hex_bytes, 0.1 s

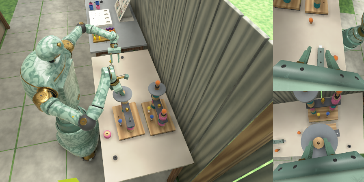R -94 946 739, 32 94 11, 35 -1 -94, 35. L -187 1113 1214, 5 81 -58, -100 3 -5, 48. Base. Camera 1309, 0 79 62, 100 0 0

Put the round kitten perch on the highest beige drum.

887716799800800800CBB6F68967DE7837C68AD90B800800800
